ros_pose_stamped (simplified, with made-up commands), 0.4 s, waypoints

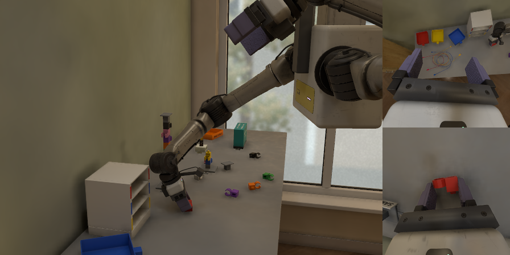R 454 -102 24, -41 -12 -90, -10 99 -9, 47. L 325 388 607, 76 -16 -63, -40 -88 -26, 94. Base. Camera 419 1217 643, 1 -97 -25, -100 -1 0
right_pose: {position: {x: 0.4543, y: -0.1022, z: 0.0240}, orientation: {x: 0.037, y: -0.975, z: 0.054, w: 0.214}}
right_gripper: {position: 0.0473}
left_pose: {position: {x: 0.3247, y: 0.3880, z: 0.6075}, orientation: {x: -0.868, y: 0.245, z: -0.430, w: 0.029}}
left_gripper: {position: 0.0940}
base: {forward: 0.0000, left: 0.0000, turn_left: 0.000}

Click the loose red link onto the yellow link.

right_pose: {position: {x: 0.4542, y: -0.1023, z: 0.0280}, orientation: {x: 0.033, y: -0.975, z: 0.053, w: 0.215}}
right_gripper: {position: 0.0390}
left_pose: {position: {x: 0.3246, y: 0.3879, z: 0.6074}, orientation: {x: -0.868, y: 0.245, z: -0.430, w: 0.029}}
base: {forward: 0.0001, left: 0.0002, turn_left: 0.000}
